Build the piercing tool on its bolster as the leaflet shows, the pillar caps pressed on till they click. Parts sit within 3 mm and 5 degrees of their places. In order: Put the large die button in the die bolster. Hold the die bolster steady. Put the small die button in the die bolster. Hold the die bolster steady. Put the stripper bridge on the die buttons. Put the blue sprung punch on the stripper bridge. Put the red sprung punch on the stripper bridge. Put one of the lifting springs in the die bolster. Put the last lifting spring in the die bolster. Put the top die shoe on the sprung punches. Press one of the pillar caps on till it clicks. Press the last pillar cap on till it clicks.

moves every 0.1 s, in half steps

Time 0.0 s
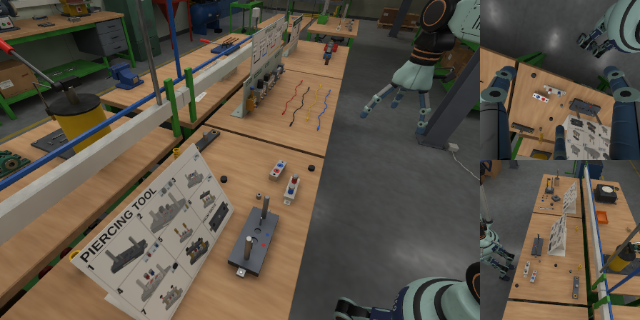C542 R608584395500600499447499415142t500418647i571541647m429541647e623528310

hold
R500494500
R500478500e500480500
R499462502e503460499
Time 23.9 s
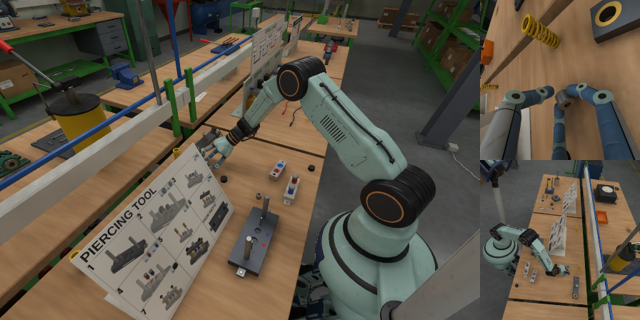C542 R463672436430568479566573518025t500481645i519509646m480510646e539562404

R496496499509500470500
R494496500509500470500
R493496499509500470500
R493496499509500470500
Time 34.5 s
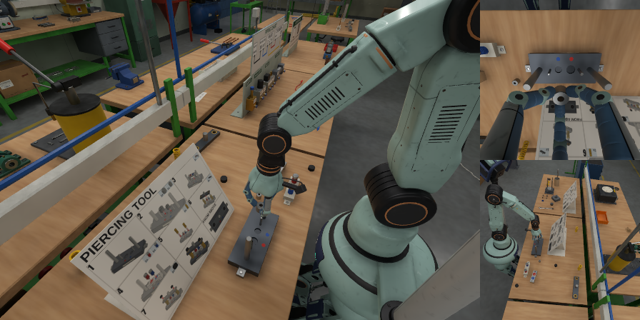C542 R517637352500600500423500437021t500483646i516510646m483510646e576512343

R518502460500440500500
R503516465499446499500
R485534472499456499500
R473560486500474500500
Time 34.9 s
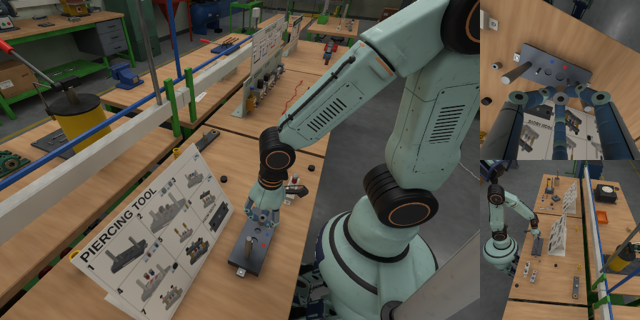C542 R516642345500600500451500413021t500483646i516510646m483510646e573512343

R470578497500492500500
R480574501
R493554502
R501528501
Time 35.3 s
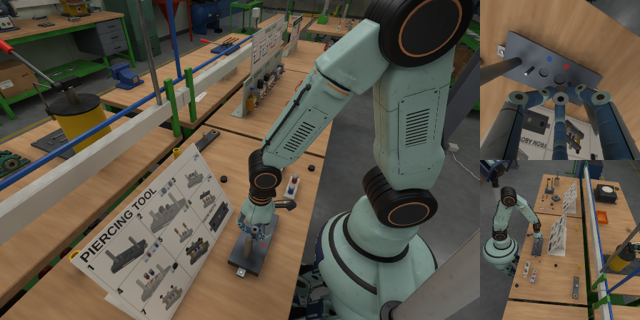C542 R513656345500600500453500412021t500483646i516510646m483510646e556517344

R503510500
hold
hold
Rt500511495i485490491
hold
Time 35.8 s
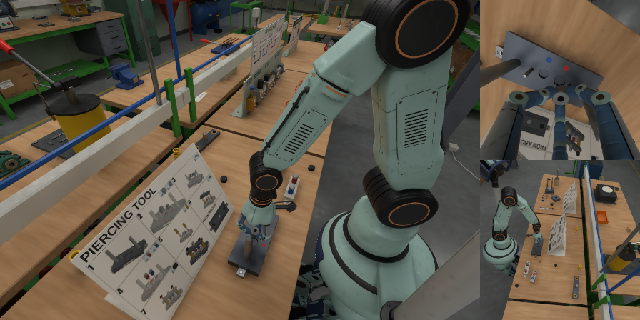C542 R513657345500600500453500412021t500483646i516510646m483510646e555518344

R500502500
R499512501
R500522503
R500528503
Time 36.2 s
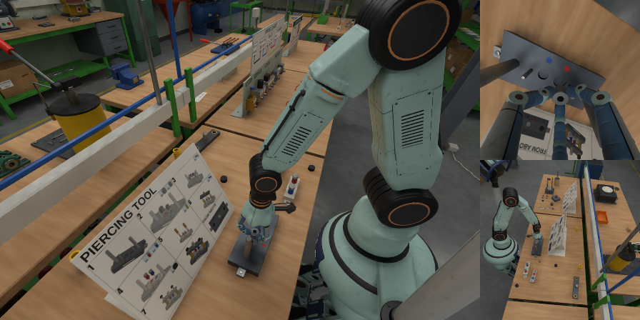C542 R513659345500600500452500412021t500483646i516509646m483509646e552519345

R501532501499500499500
R501530501
R499526501
R500518500
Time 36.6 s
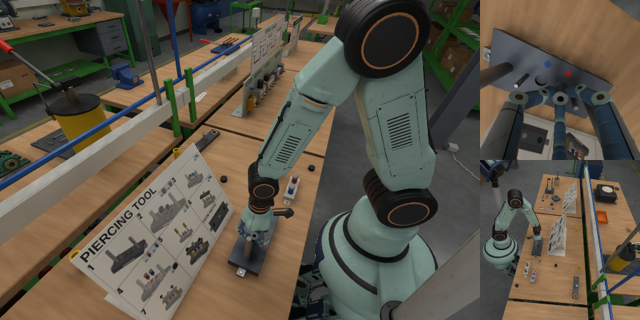C542 R513666346501600499452500412021t500483646i516509646m483509646e545523346

R500508500
R501506501
R501508501
R500510500
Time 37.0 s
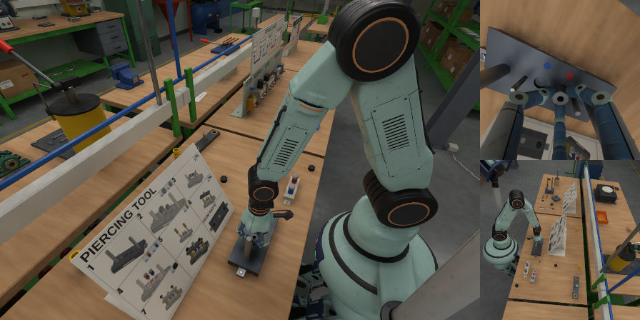C542 R513668346501600499453500412021t500483646i516509646m483509646e543524346

R499512499
R500512500
R500508500
hold
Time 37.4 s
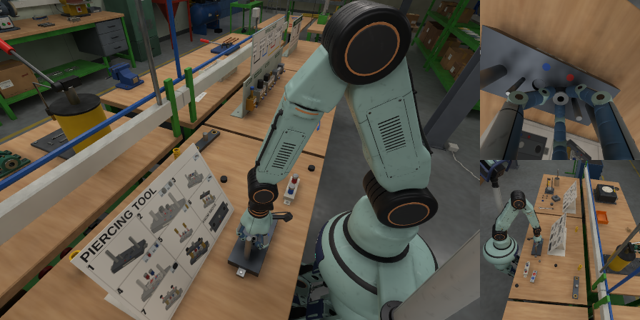C542 R513670346501600499452500412020t500483646i516509646m483510646e541525346

hold
Rt500506498i493494496m508496496
Rt500500499i499500500m501500500
Rt500498500i502501500m498501500
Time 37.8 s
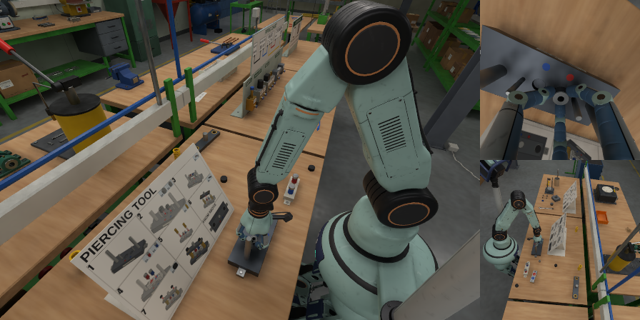C542 R513670346501600500452500412022t500482646i517510646m483510646e541525346

Rt500496500i503502500m496502500
Rt500496500i504502500m496502500
hold
Rt500496501i503502501
Ri503502501m497502501
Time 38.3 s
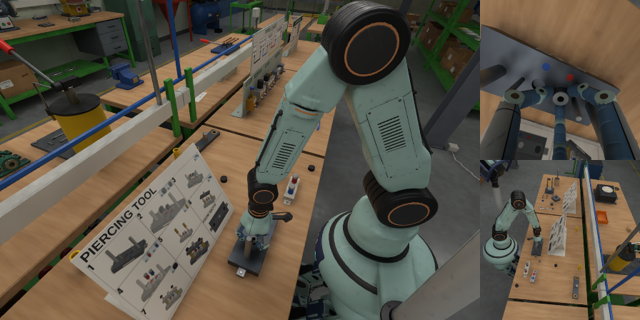C542 R513670346501600499452500412027t500480645i519511645m480511645e541525346

R500492500
R501470501t500496501i503502501m497502501
R499442504500502500500i501500501m500500501
R493416513500504500500
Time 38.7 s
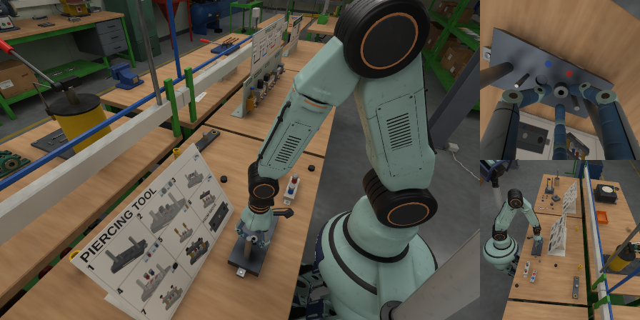C542 R513663346500600499452500412034t500476646i522513646m478513646e548521345

R483426536500510500500t500498500i501500500m500500501
R467458568500518500500m499500500
R458486592500524500500t500498501i501501500m499501500
R463496602501528499500i501501500
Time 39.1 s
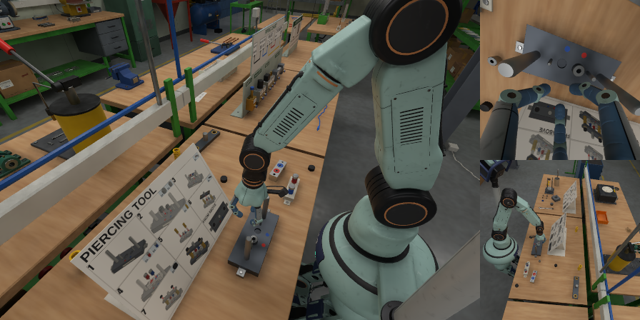C542 R507653359500600499442499419036t500474646i523513646m478513647e555518349

R486500604501530499500t500498500i502501500m498501500
R515500601503530500500
R541500595503530500500t500498500i502501500m498501500
R560500588503528500500
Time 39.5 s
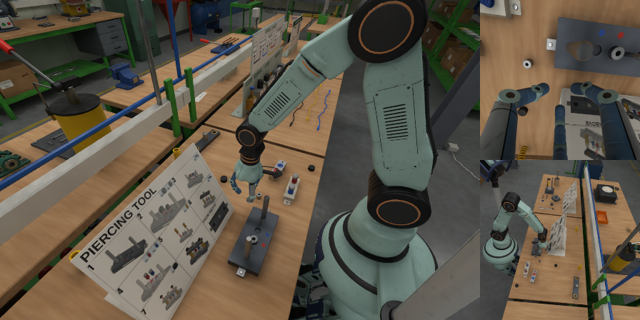C542 R508653381500600499425499434040t500472647i524514647m476514647e554520357

R565516577503524500500i501501500m499501500
R558542559503520500500t500499500
R538558538503514500500
R518558516
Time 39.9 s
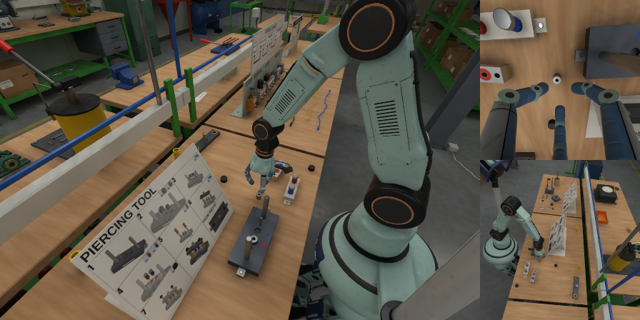C542 R520660394499600500416499446043t500471647i525515647m475515647e554522365

R506542503
R501520499
R501506499500500500500
hold
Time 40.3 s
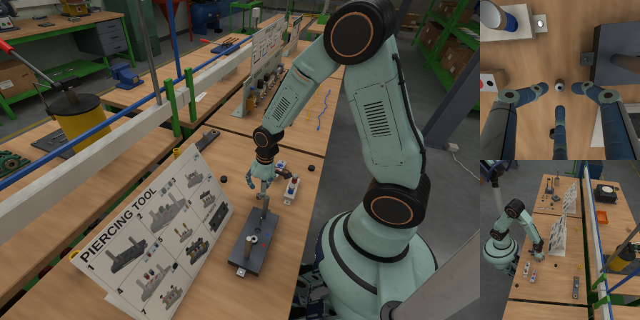C542 R521666394500600500416500446043t500470647i525515647m475515647e550525368

hold
R499516501t500501500i499500500m500499500
R499534501m501499500
R499538501t500504499i495497499m506496498
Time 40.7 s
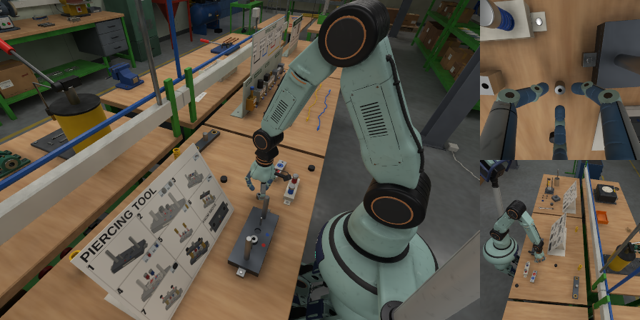C542 R521669394500600500416500446042t500471647i525515647m475514647e548528370

R499532501t500503500i498498500m502499500
R503520500t500505499i494496498m506497498
R501508499t500499500i501500500m500501500
R500502500t500499501i501501501m499501501
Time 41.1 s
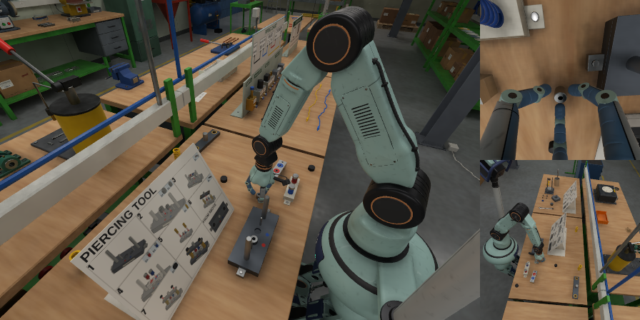C542 R521674394500600500415500447032t500475646i520512645m480512646e545530373

Rt500499501
hold
Rm499500500
Rt500506500i495497500m505497500
hold
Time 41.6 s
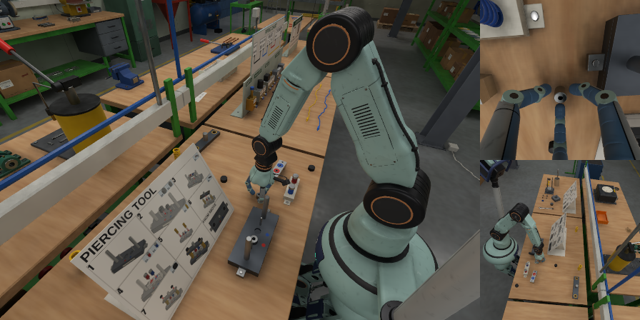C542 R520674395500600500416500447031t500477647i520512647m480512647e545531373

Rt500506500i495497500m505497500
Rt500506500i495497500m505497500
Rt500506500i495497500m505497500
Rt500506500i495497500m505497500
